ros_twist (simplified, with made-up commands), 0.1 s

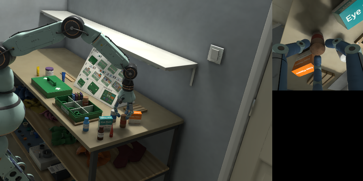R 489 -363 72, 0 0 -100, 1 100 0, 38, tips 0 -27 146, 23 13 147, -24 14 147. Base. Camera -406 -1406 779, 63 68 -38, 77 -63 14

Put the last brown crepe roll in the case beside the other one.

twist: {linear: {x: 0.000, y: 0.000, z: 0.000}, angular: {x: 0.00, y: 0.00, z: 0.00}}
gripper: {position: 0.017}
thumb: {thumb_x: 0.000, thumb_y: 0.025, thumb_z: 0.000}
index: {index_x: -0.015, index_y: -0.009, index_z: 0.000}
middle: {middle_x: 0.014, middle_y: -0.008, middle_z: 0.000}
cmd_vel: {linear: {x: 0.000, y: 0.000}, angular: {z: 0.00}}
